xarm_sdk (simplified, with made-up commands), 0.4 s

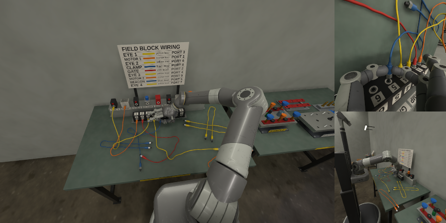R 641 118 39, 4 61 -79, 1 79 61, 5, tips 0 -17 157, 30 94 176, 0 12 159, -30 96 176. Base. Head -8 47. Camera 19 146 815, 67 -9 -73, -14 -99 0
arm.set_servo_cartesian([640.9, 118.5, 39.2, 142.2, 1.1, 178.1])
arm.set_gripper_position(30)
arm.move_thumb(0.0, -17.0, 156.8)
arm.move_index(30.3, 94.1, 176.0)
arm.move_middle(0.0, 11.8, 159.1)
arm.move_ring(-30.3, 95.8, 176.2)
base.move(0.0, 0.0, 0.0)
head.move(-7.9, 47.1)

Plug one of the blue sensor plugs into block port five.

arm.set_servo_cartesian([653.2, 119.8, 38.2, 142.1, 0.4, 178.3])
arm.set_gripper_position(0)
arm.move_thumb(0.0, -4.5, 149.5)
arm.move_index(30.3, 94.2, 175.9)
arm.move_middle(0.0, -8.5, 145.9)
arm.move_ring(-30.3, 95.5, 176.4)
base.move(0.1, 0.0, 0.0)
